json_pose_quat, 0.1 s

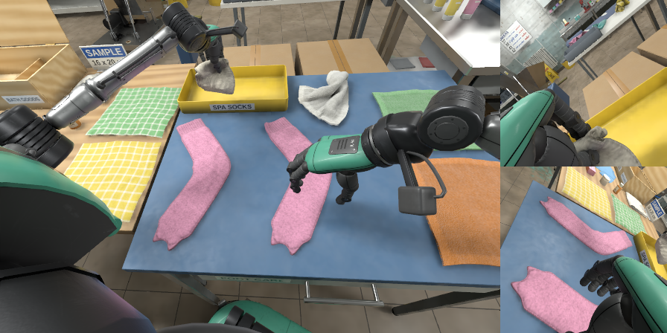R 386 54 901, 0 0 -100, -7 100 0, 63, tips 15 7 124, 21 86 125, 4 86 125, -12 86 122, -28 90 109. L 647 434 946, 28 13 -95, -86 -40 -31, 10, tips 15 -25 124, 22 -48 125, 6 -50 127, -13 -49 123, -28 -49 109. Base. Head 29 45. Camera 148 39 1271, 51 34 -79, 47 -88 -7
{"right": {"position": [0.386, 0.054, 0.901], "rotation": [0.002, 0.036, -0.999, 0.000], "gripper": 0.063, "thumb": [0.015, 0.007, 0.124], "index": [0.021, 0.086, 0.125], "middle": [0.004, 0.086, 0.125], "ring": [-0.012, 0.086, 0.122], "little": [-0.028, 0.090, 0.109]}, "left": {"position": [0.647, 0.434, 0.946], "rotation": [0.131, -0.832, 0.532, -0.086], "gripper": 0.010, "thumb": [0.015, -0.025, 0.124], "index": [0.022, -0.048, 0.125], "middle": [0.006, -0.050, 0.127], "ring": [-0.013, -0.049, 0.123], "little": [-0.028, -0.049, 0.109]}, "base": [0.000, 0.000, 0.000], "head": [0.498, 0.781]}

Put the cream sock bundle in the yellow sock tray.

{"right": {"thumb": [0.015, 0.008, 0.124], "ring": [-0.012, 0.085, 0.122]}, "left": {"position": [0.661, 0.458, 0.942], "rotation": [0.145, -0.830, 0.531, -0.094], "gripper": 0.000, "thumb": [0.020, -0.066, 0.106], "index": [0.018, -0.026, 0.113], "middle": [0.005, -0.036, 0.119], "ring": [-0.012, -0.047, 0.122]}}
